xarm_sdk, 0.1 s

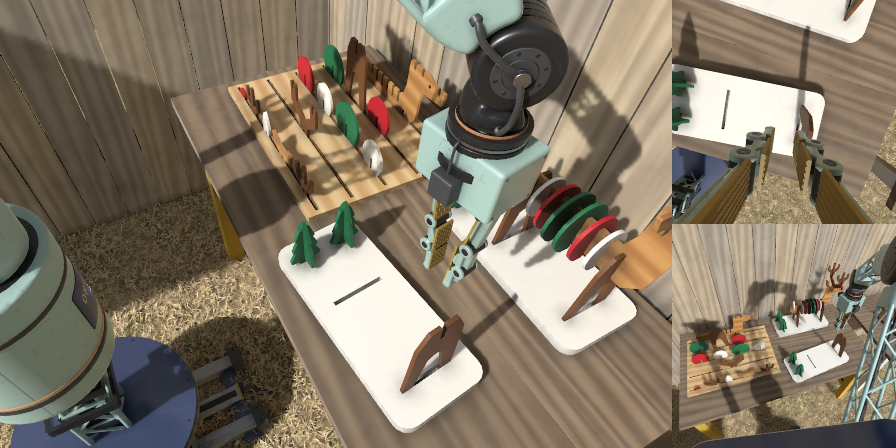R 679 -404 299, 0 0 -100, 16 -99 0, 28. Base. Camera 336 -698 875, 31 57 -76, 89 -46 1
arm.set_servo_cartesian([678.6, -404.2, 299.4, 179.9, 0.2, 9.4])
arm.set_gripper_position(133)
base.move(0.0, 0.0, 0.0)

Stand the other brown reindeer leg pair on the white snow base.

arm.set_servo_cartesian([698.8, -351.6, 308.2, 180.0, 0.1, 14.7])
